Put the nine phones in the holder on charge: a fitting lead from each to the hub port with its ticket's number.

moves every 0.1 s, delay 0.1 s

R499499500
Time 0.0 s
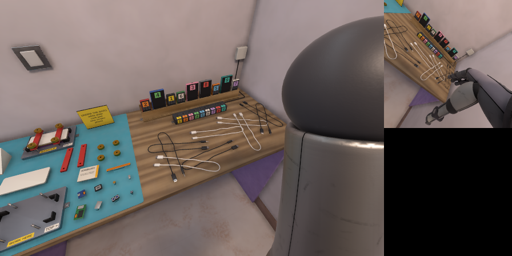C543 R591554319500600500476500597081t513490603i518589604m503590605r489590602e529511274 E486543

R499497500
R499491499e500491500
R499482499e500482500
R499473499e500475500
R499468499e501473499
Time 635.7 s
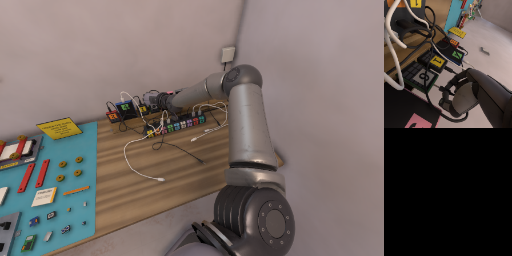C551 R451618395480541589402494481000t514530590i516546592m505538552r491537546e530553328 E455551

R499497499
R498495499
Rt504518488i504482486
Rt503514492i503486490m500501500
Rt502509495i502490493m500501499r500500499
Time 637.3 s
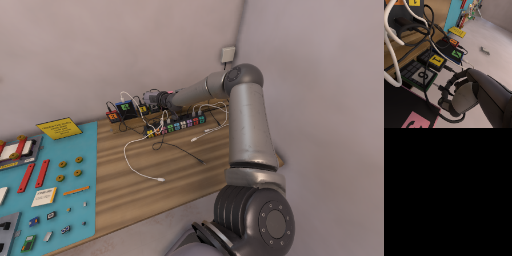C551 R451617395480541589402494481000t516530590i517546592m505538552r492537546e530552327 E455551

hold
hold
hold
hold
Rt501507497i501493496
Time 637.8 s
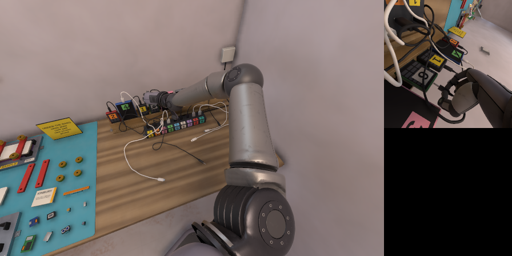C551 R451617395480541589402494481000t516530590i516546592m505538552r492537546e530552327 E455551

R500500499
R500501499
R500501499
R500502499
R500502499
hold
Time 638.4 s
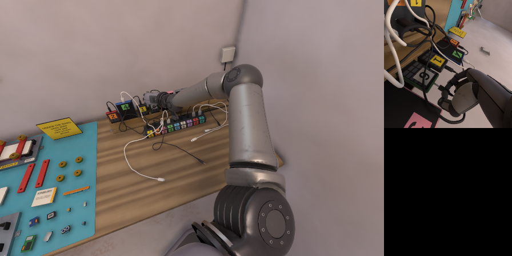C551 R451618395480541589402494481000t516530590i516546592m505538552r492537546e530553328 E455551

hold
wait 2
R500502499t501510495i501491494
R500503499t502513493i502487492
R500504499t502515491i503485490
R500505498t502517490i503483488
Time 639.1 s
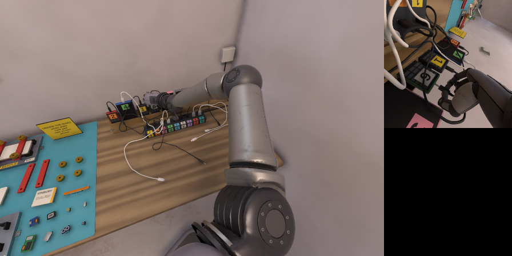C551 R451618395480541589402494481000t516530590i516546592m505538552r492537546e530553328 E455551

R499506498t503519488i504482486
R499506499t504520487i505481485
hold
R500504499
hold
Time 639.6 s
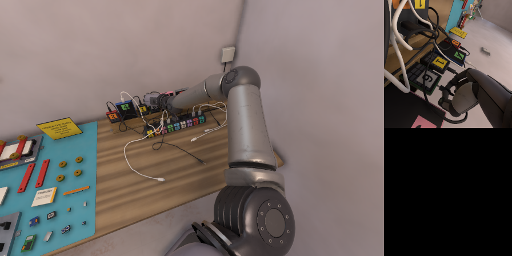C551 R451620395480541589402494481000t515530590i515546592m505538552r492537546e529554328 E455551

hold
hold
hold
hold
hold
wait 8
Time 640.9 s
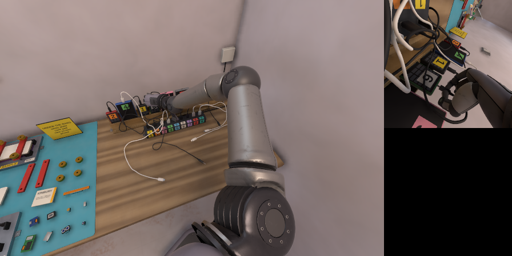C551 R451620395480541589402494481000t516531590i515546592m505538552r492537546e529554328 E455551

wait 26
R500501499
R500500499t503518489i505482487
R500499499t502517490i504483488
R499498499t502516490i504484488e503502500
hold
Rt502511494i503488492
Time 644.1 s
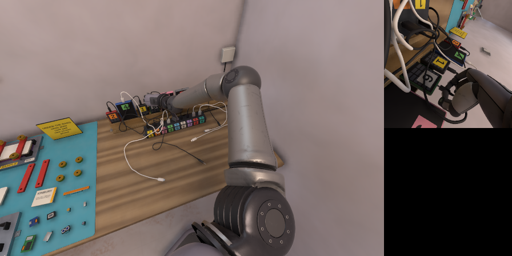C551 R451619395480541589402494481000t515531590i515547592m505538552r492537546e530554328 E455551

Rt502507496i502492495m500501499
Rt501506497i501493496
hold
Rm500500501
hold
R500498499
hold
Rt501505498i501495497
Rt500502499i500498499
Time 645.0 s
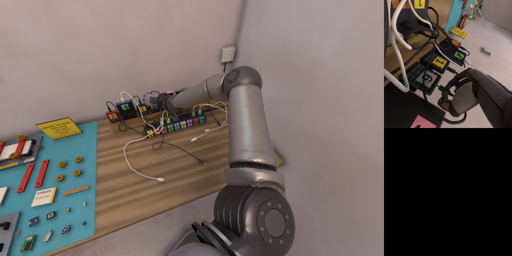C551 R451619395480541589402494481000t516530590i515546592m505538553r492537546e530554328 E455551

Rt500499500i500501500
Rt500498500i500502500
Rt500496500i500503500
Rt500495500i499504499
Rt499494501i499505500m500499504r500499504
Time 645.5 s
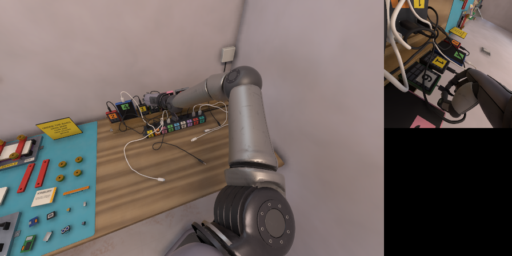C551 R451619395480541589402494481003t516528590i515549592m505538553r492537546e530554328 E455551

Rt499495501m500500505
Rt498495501i500502500m500500505r500499504
Rm500500505r500499504
Rt498496501m500499504r500499504
R501499501500500500500t498496501m500499503r500499504
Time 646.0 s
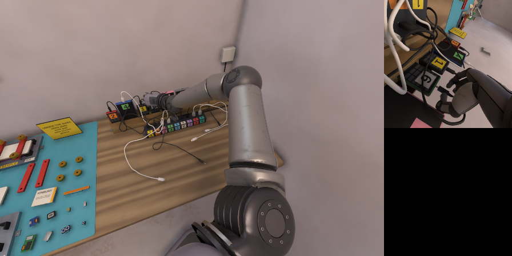C551 R451619395480541589402494481009t515524590i515554592m505538560r492535552e530554328 E455551

hold
R501499501t498496501m500500501
R501499500500501500500m500500501
R500499500500507500500t498497501
R499499499500513500500t498498501
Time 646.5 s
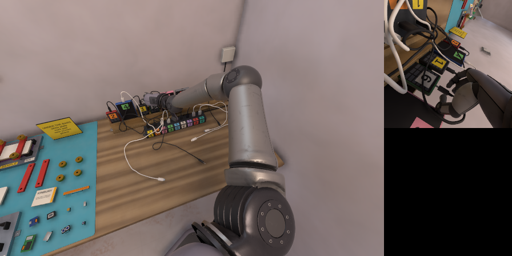C551 R451619395481542589402494482011t515522591i515554592m505537562r492534555e530553328 E455551

R498499499500513500500
Rt499501500
Rt501503500
Rt502505499
hold
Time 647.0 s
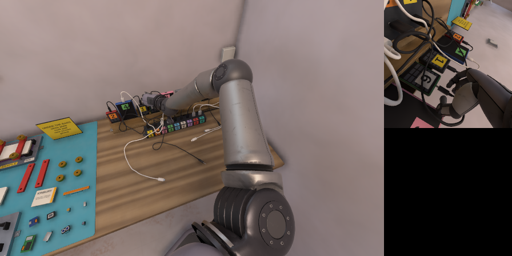C551 R451619395493542591400493495011t513522591i515554592m505537562r492534555e523549327 E455551

hold
R499495499500500498500
R499492500499500497500
R499491501498500497500
R499492501498500497500
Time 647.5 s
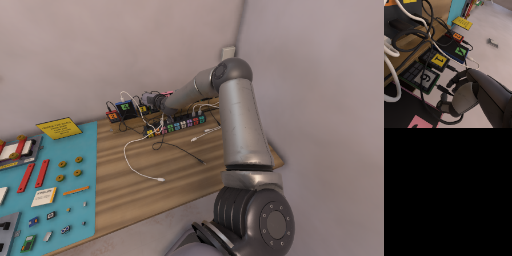C551 R451617395494543590400496495008t515525590i515554592m505537562r492534555e522547326 E455551

R499492501498500497500
R500493500498500497500
R500494500
hold
R500499499
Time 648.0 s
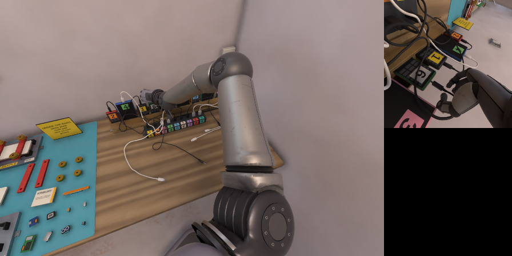C551 R451615395495545589400499495008t515525590i515554592m505537562r492534555e521544325 E455551

Rt499502500i500496500
Ri500495500
Rt500503500i501495500
Ri501495500
Rt500502500i500495500
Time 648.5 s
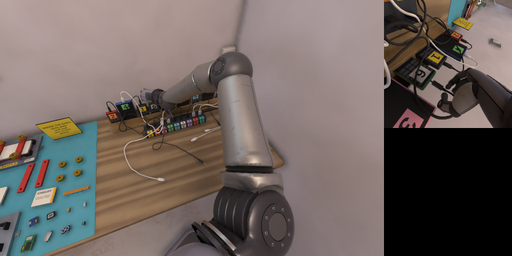C551 R451615395496545589400499495003t514528591i515549592m505537562r492534555e521544325 E455551

Rt500503500i500495500
Rt500504500i501495499
Rt500504500
Rt501502499i501497498
Rt501508495i501491494m500500498r500500498
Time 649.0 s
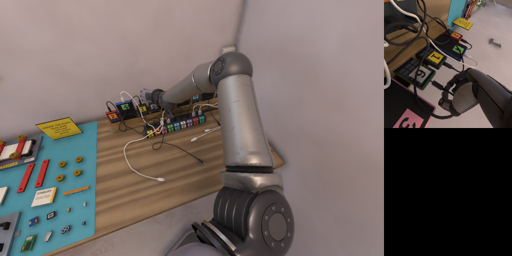C551 R451615395496545589400499495000t514530591i516544592m505537562r492534555e521544325 E455551

Rt502513492i503487491m500500497
Rt502514492i502486490r500500497
Rm500500497
R499501498i503487491r500500498
R498503498m500500497r500500498
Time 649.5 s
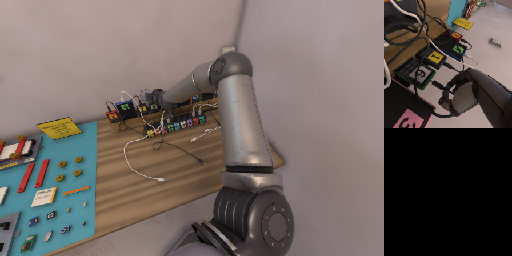C551 R451615395496545589400499495000t515532590i516543591m505537558r492534552e521544325 E455551

R498505498r500500498
R499506498m500500497r500500498
R500508499r500500498
R500509499
R501510499m500501498r500501498
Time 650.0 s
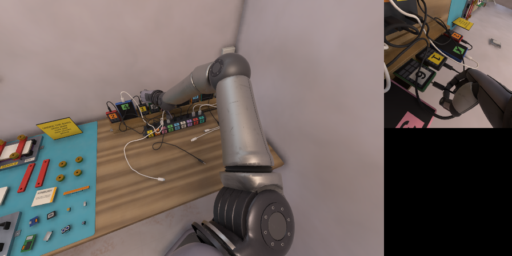C551 R450616396495545589400499496000t514534589i516541590m505537554r492534549e520545326 E455551

R500510498t503512494i503488492
R500511497
R501513497i503488491r499501499
R501512497t503513493i503487490
R500509496
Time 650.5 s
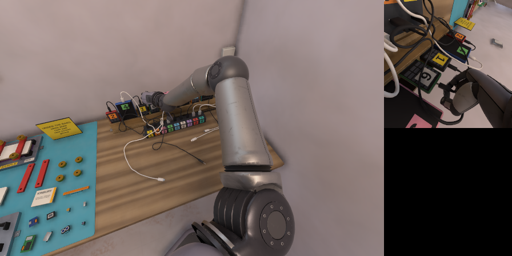C551 R450619396495545589400499496000t513534590i516540591m505538552r491536547e520547326 E455551

Rt504513492
Ri503487489
Rt505514492
hold
hold
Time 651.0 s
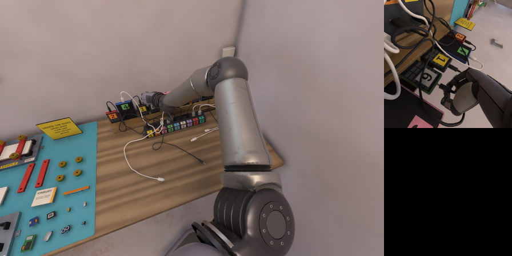C551 R450619396495545589400499496000t512534590i516540592m505538551r491536547e519547327 E455551

R500504498t505512493i503488490
R499501499
R499498499t504511494i502489491
R499496498
R499495497t504510494
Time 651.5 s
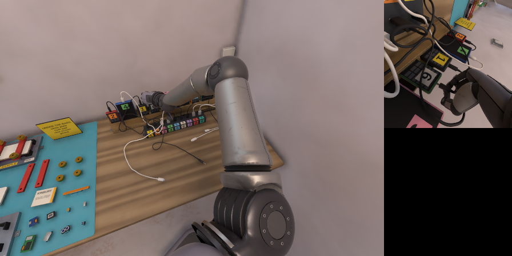C551 R450619396496546589400499495000t512535590i517540592m505538552r491536547e520547326 E455551

R499494497i502490492
Rt503506496i501495494m500499503r500499502
Rt503497499i500505498m500498506r501499504
Rt502492501i498512500m500500507r501498508
Rt502491501i498511500m500500506r500499507
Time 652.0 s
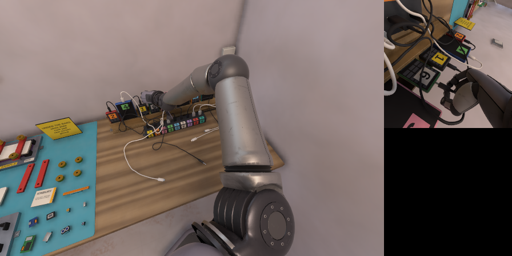C551 R450618396496545589400499495000t514531590i516547591m506536557r492534551e520546325 E455551

Rt501493500i498508500m499501507r500499506
Rm500500503
Rt500499500i500501500m500500502r500500501
Rr500500499
R501497497i500499500
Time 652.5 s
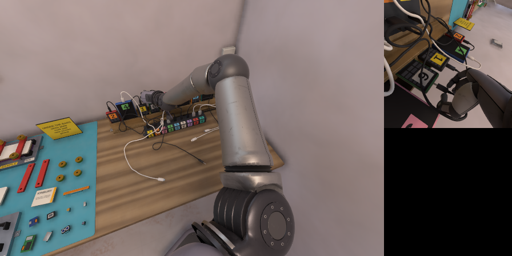C551 R450617396496545589400499495008t514525590i515554591m505537563r492534556e520546326 E455551

R502494495e506497499
R502493495
R502493495
hold
hold
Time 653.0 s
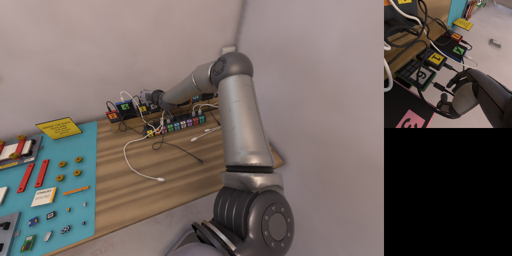C551 R451615395496545589400499495008t514525590i515554591m505537563r492533555e521544325 E455551

hold
hold
hold
R498498500500497500500
R497497502500494500500t500503500i500496500
Rt500504500
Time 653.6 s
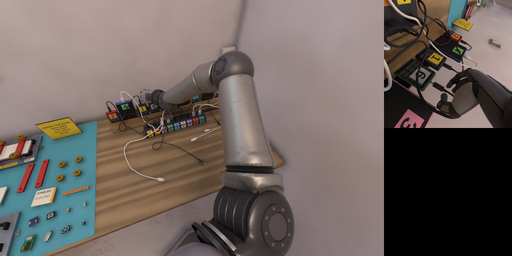C551 R451615395494546589400499493007t514525590i515553591m505537563r492533555e523545326 E455551

Rt500504500i500495500
R499499499i500495500
Rt500502500i501495500
Rt500503500i501495500
Rt500503500i501495500
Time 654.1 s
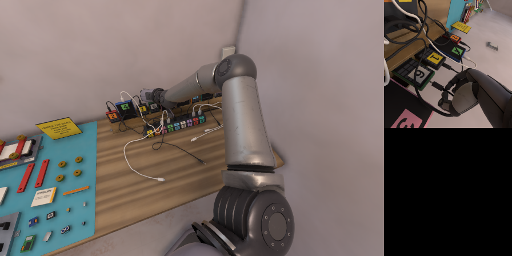C551 R450615395491546589400499490000t514530591i516546592m505537563r492533555e524546326 E455551

Rt500499500i500499500
Rt501506497i501494497m500500499r500500499
Rt502512493i502489492m500500497r500500498
Rt502516491i503486490r500500497
R500501498m500500497
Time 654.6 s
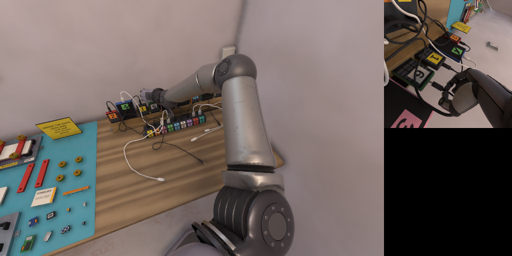C551 R450615395491546589400499490000t515531590i516543591m505537561r492534554e524546326 E455551

R501503498m500500497r500500498
R501504497r500500498
R501506498m500500497r500500498
R501506498r500500498
R501507499
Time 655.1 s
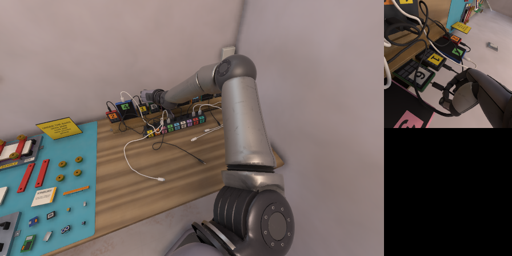C551 R450615395491545589401499490000t514532590i516543591m506537556r492534551e524546326 E455551

R501507499m500500498r500501498
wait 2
R501507500m500501498r500501499
R502507501
R502507502
Rr500501499
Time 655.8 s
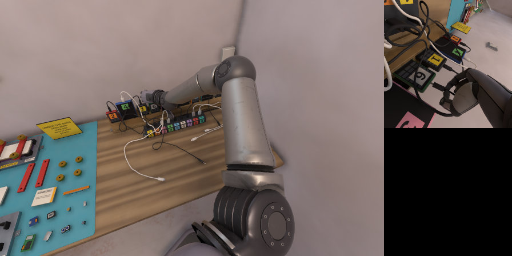C551 R450616396490545589401498490000t513532589i516543591m506538553r492535548e524547327 E455551

R502507502
hold
R502507501
hold
hold
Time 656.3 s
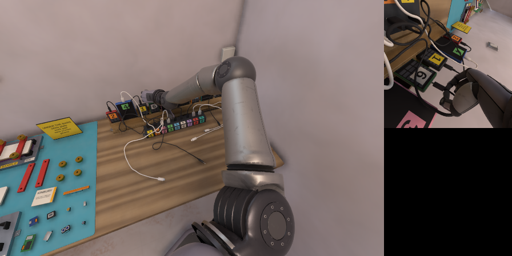C551 R450616396490545589401498490000t513532589i516543591m506538553r492536547e524547327 E455551

R502507500t504515491i504485489
R502509500t504516491
R503510500
R503510500
R503511501
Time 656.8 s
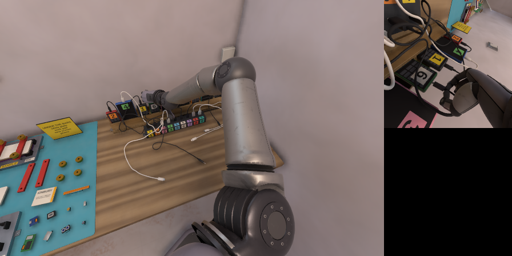C551 R450616396490545589401498490000t513533589i516543591m506538553r492536547e524548327 E455551

R503512501
hold
hold
hold
hold
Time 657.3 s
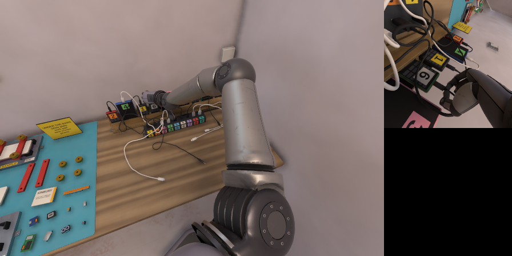C551 R451617396490545589401498490000t513533589i516543591m506538553r492536547e524548328 E455551

R501505500t503514492i503486491
R500503500t503512493i503487492
R499500499t503511494i503488493
R499497499i502489493
R499497499t502507497i501494496m500500502r500499502
Rt501500499i500503499m500499505r500499504
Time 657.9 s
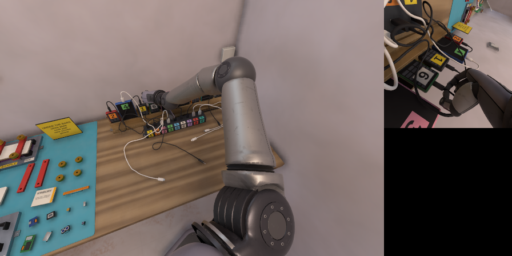C551 R451617395491546588400499490000t514532590i516543591m506538553r492536547e524547326 E455551

Rt501495500i499509500m500499508r500497506
Rt501494501i499509500r500498506
Rt500494501i499507501m500500504r500499505
Rt500496501i500502500m500500502
Rt500497501
